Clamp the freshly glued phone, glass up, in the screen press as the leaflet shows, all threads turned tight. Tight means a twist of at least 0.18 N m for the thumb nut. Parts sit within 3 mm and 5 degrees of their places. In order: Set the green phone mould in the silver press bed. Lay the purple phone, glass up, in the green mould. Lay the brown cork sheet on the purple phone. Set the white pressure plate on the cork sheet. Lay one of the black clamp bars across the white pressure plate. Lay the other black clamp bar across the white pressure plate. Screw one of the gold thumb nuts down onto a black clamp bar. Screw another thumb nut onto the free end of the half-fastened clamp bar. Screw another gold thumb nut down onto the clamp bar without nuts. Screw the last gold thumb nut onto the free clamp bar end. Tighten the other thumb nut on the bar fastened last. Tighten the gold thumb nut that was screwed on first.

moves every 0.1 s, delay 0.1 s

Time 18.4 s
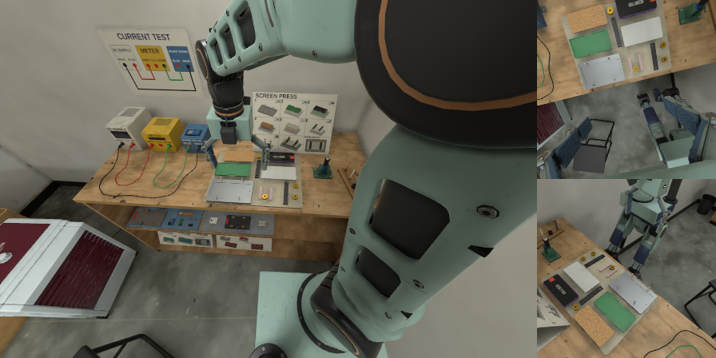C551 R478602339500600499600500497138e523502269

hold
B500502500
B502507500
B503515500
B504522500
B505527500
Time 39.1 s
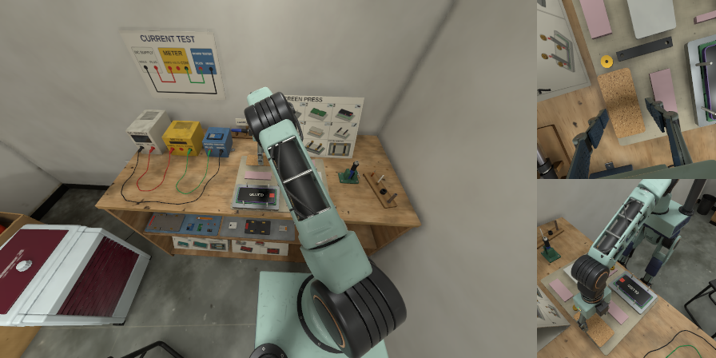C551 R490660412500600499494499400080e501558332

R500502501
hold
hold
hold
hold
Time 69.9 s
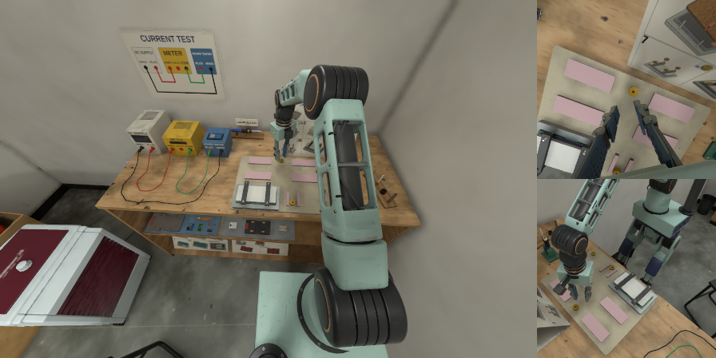C551 R514654406500600499583501556034e529542331

R504514513501493499500
R502511505501496499500
R500505502
hold
hold
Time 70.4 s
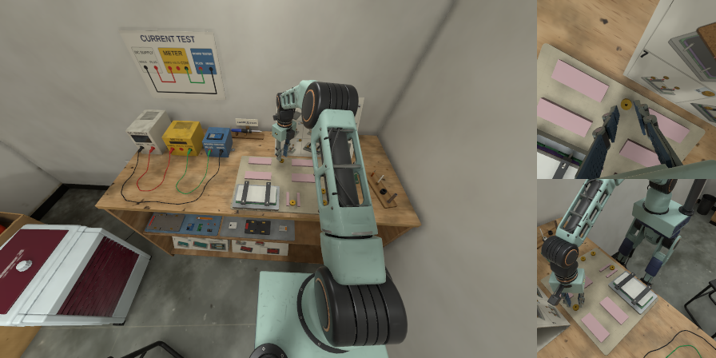C551 R516660413500600499575500566034e530551336

hold
hold
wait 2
R500509500500496500500
R500518500500493500500
R500518500500495500500
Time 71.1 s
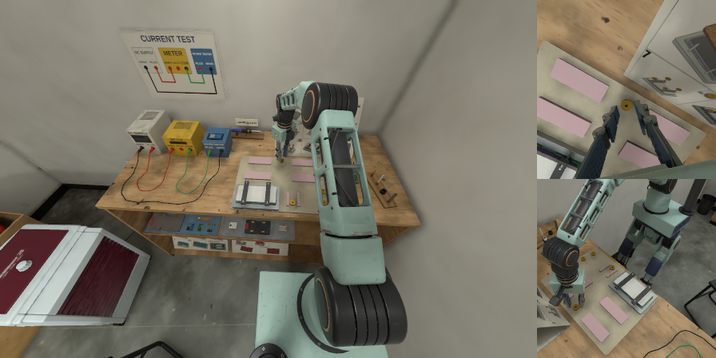C551 R516663413501600500573500569034e530552336

R499511500
R499505500
hold
hold
R500500500500500501481
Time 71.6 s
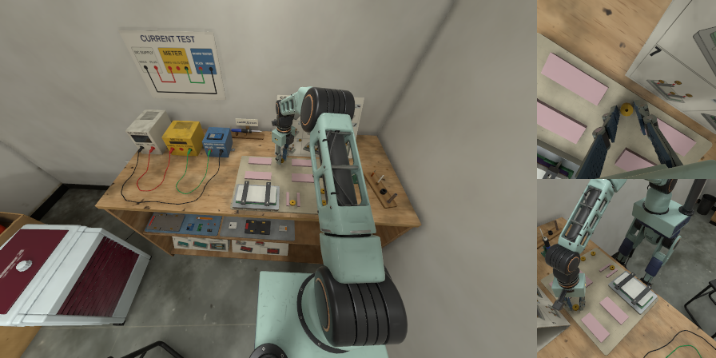C551 R515667413501600500571500571034e530555338

hold
R501500500500500500500
R500500500
hold
hold
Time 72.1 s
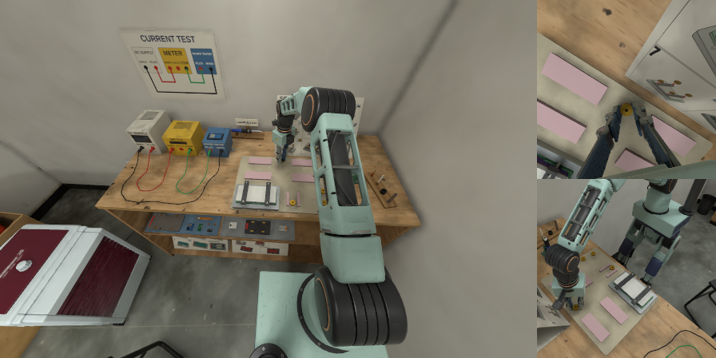C551 R516667413500600500571500571024e531555338

hold
hold
R499490500500498500500
R498479498500495500500
R491471490500491500500
R483470481500486500500
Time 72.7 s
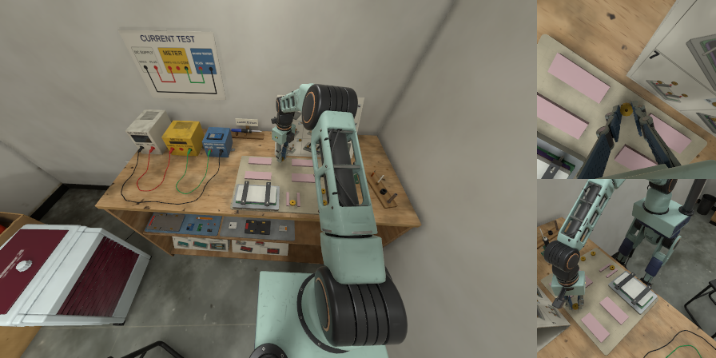C551 R515663413500600500568500573024e531552336

R474474474500483500500
R469481468499482500500
R467489466499482499500
R465493464499482500500
R464496464499481500500
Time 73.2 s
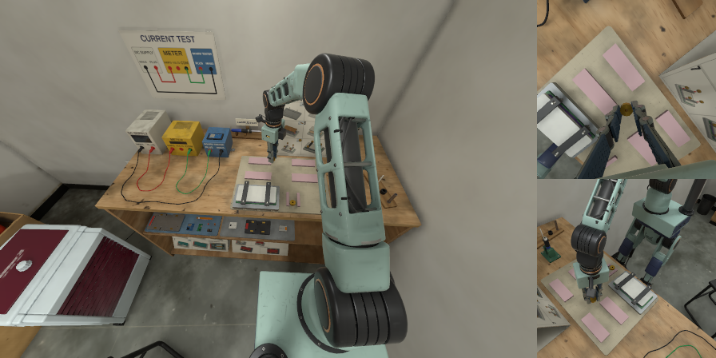C551 R503651401500600501546500589024e528536327

R465497464499481500500
R465499464499482500500
R465500465500483500500
R469502468500484500500
R473504472499486500500
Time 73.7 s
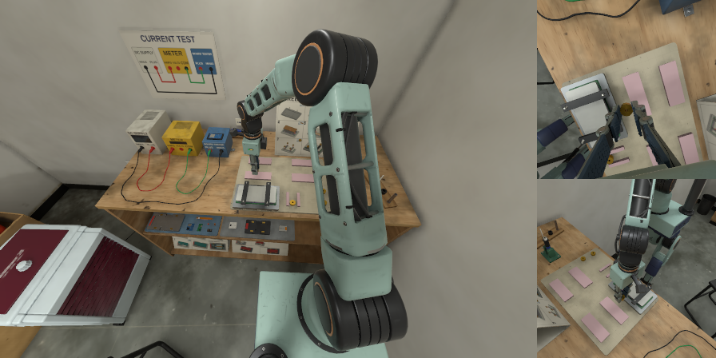C551 R482650379500600500509500600024e522528319

R482508482499490500500
R490510491500493500500
R497506496
R499502499499499501500
R500500500
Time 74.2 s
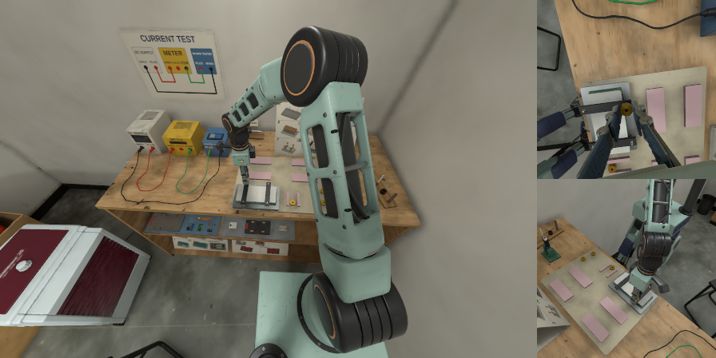C551 R474653370500600500492500600024e518527317

R500500500500500500500
hold
hold
hold
R501503501
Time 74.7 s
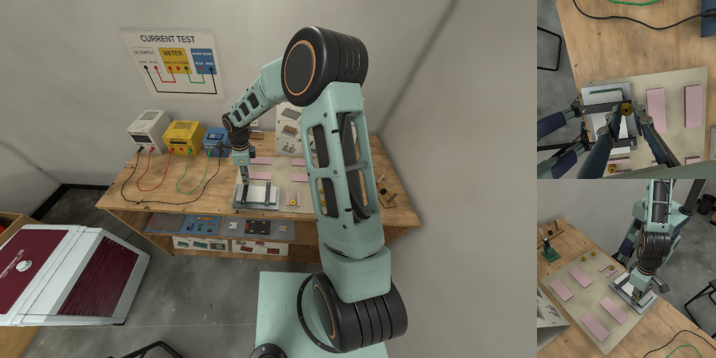C551 R474653370500600500492500600024e518527317

R501506500
R500506500
R500504500
R500503501
R500502500
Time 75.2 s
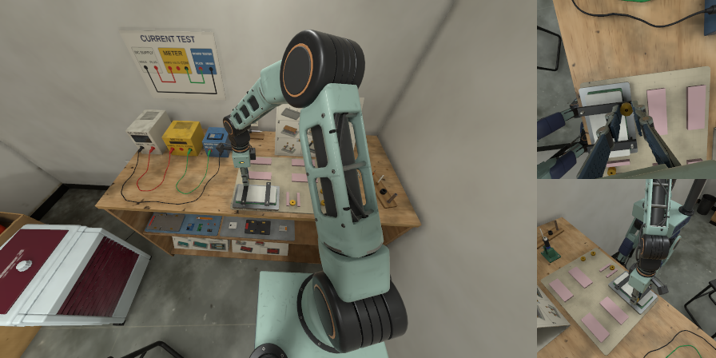C551 R474655370500600500492500600024e518529318

R500501500
hold
hold
R500501500500523500500
R499501500500546500500
R499501500500555500500
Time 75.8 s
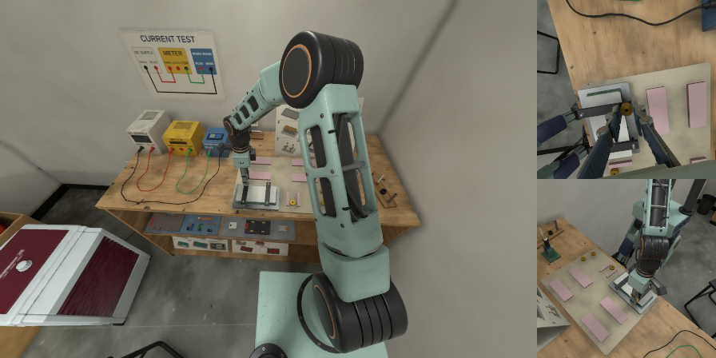C551 R474656370500600500505500600024e517529318

R499501500500556501500
R499501500500555500500e480497489
R499500500500555500500
R499500500500554500500
R499500500500555501500
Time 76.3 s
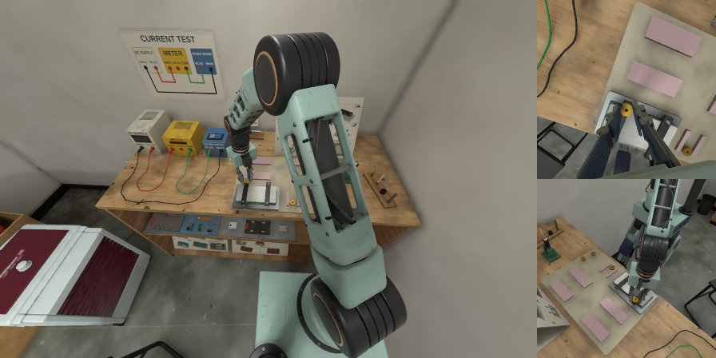C551 R474656370500600500589500546024e507527313

R499500500500554501500
R499500500500556501500
R498500499500555501500
R498500499500555500500
R498500499500555501500
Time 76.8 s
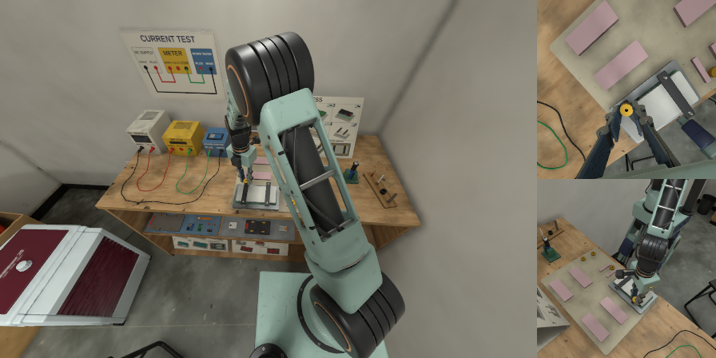C551 R474656370500600499585499447024e499528308

R498500499500554501500
R498500499500554500500
R498500499500556500500
R498500499500556501500
R498500499500555500500
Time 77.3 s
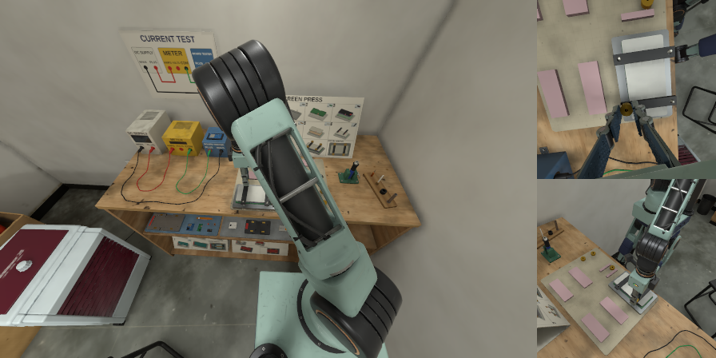C551 R474656370500600500496500400024e490530304

R497500499500556500500
R497500499500554501500
R497500498500554501500
R497500498500551500500
R497500498500532500500
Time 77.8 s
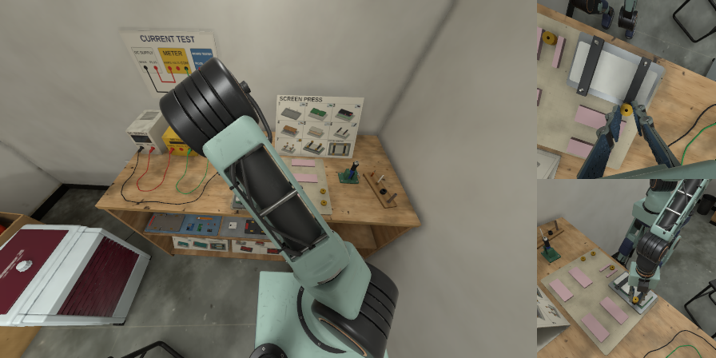C551 R474656370500600500412500453024e481533299

hold
R497500499500501501500
hold
hold
R500500500500500500500
hold
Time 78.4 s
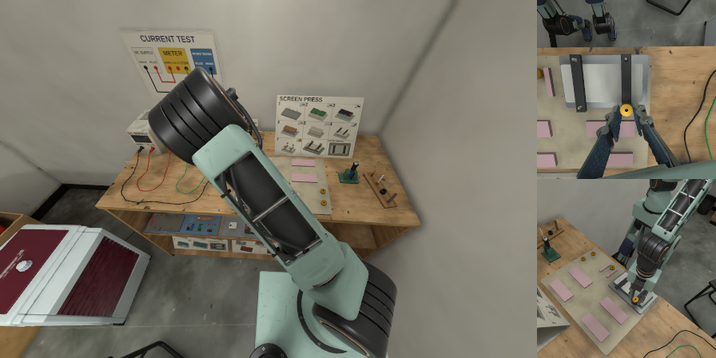C551 R475656370501600500402501480024e478535298

hold
hold
R500500500500500500500
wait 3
R500500500500496500510
R499500499500476500509
R498500499500455500500
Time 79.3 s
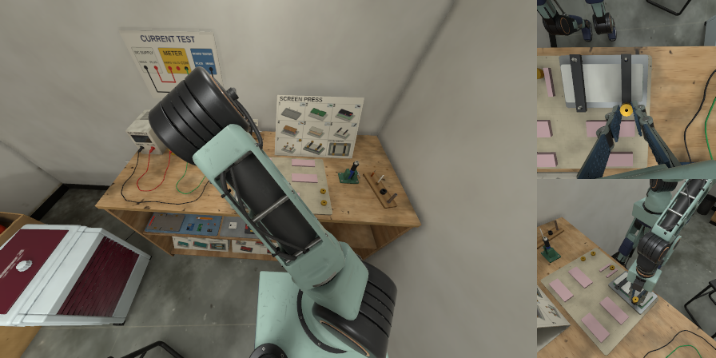C551 R475656370501600500402501478025e479535298

R499500499500447500500
R500500500500445500500
R500500500500447500500
R500500501500446500500
R500500500500446500500
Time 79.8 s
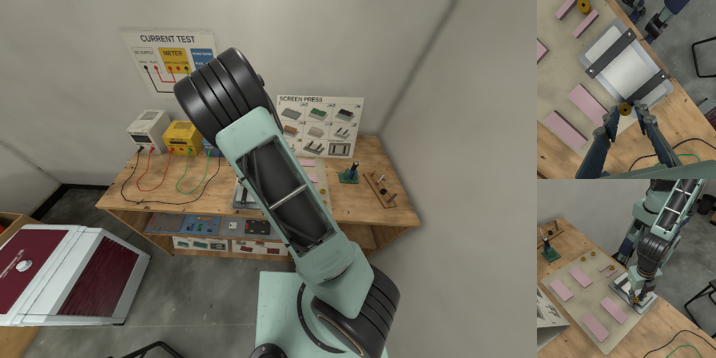C551 R474656370500600500460500408033e487531302

R500500500500445500500
R501500500500445499500
R501500500500445500500
R500499500500446500500
R500500500500447500500
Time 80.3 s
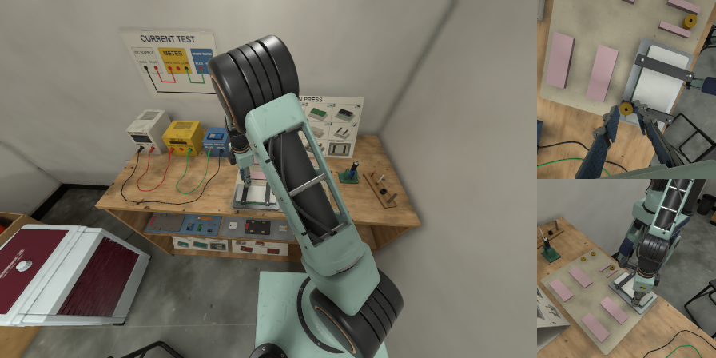C551 R474656370500600500559500419033e496528307

R500500500500446500500
R501500501500446500500
R501500500500446499500
R500500500500445499500
R500500500500445500500
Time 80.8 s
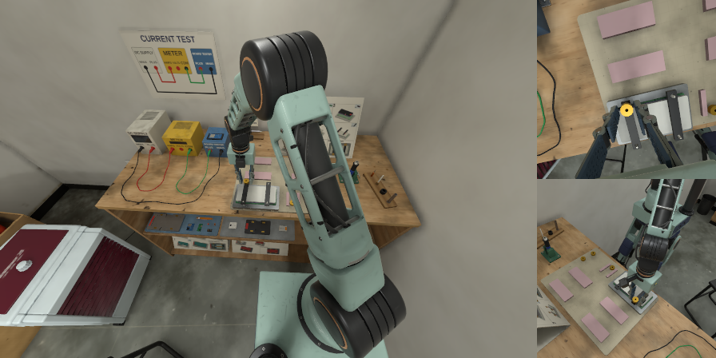C551 R474656370500600500600500507033e504527311

R501500500500447500500
R501501500500446499500
R500501500499446499500
R500500500499446500500
R500500500500446500500
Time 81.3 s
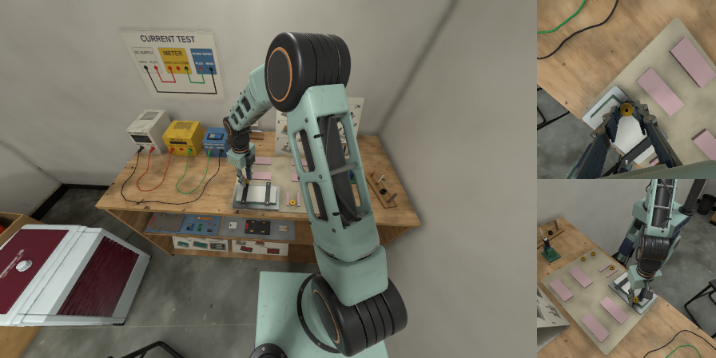C551 R474656370501600500545500590033e513528316

R500500500500445500500
R500500500500445500500
R501501500500445500500
R500501500500446499500
R500500500500446499500
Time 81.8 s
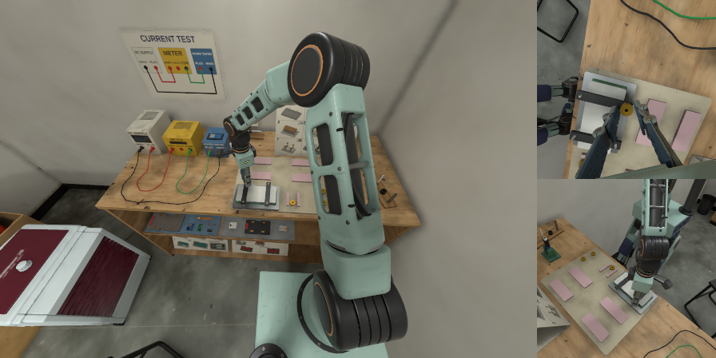C551 R474656370500600500455500589033e522530321

R500500500500454500486
R500500500500491500500
R500500500500532500500
R500500499500552500500
R500500499500556501500
